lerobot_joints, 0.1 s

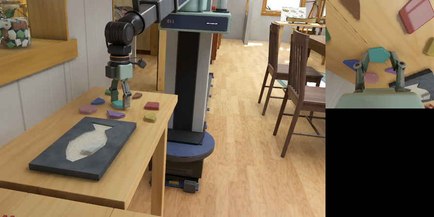R joints 11 75 143 104 0 -75 -157, 722 -131 22, 0 0 -100, 56 83 0, 55. Torso joints 639. Camera 1594 184 357, -92 -17 -36, -20 98 4
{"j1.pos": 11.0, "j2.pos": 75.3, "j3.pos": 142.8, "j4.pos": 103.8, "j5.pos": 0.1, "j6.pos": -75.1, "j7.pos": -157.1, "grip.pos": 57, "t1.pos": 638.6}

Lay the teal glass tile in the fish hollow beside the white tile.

{"j1.pos": 11.0, "j2.pos": 76.9, "j3.pos": 140.9, "j4.pos": 102.0, "j5.pos": 0.1, "j6.pos": -76.6, "j7.pos": -157.0, "grip.pos": 44, "t1.pos": 638.6}
